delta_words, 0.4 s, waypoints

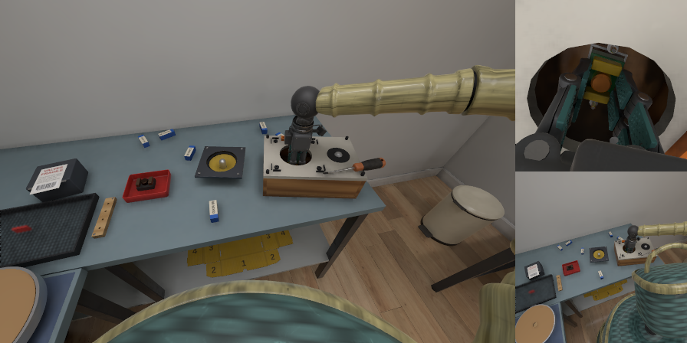R 135 504 530, 0 100 0, 3 0 100, 31. Base. Head 3 46. Camera 568, 0 72 70, 100 0 0

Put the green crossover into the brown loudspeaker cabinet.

R left 2 down 10 close 10 B500500500
